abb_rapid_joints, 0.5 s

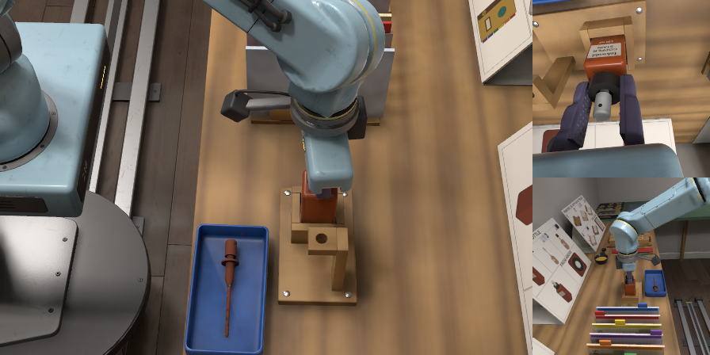R joints 33 24 14 97 -26 70 -43, 516 -196 116, 0 0 -100, -11 99 0, 29. Torso joints 394. Camera 478 -727 866, -2 56 -83, 100 3 0
MoveAbsJ [33.4,24.2,13.7,97.2,-25.6,69.8,-43.3], vmax, fine, tool0;
g_MoveTo 28.6;
Set_torso [393.7];

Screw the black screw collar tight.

MoveAbsJ [24.3,25.4,1.6,94.3,-20.5,70.6,12.6], vmax, fine, tool0;
g_MoveTo 0.0;
Set_torso [392.6];
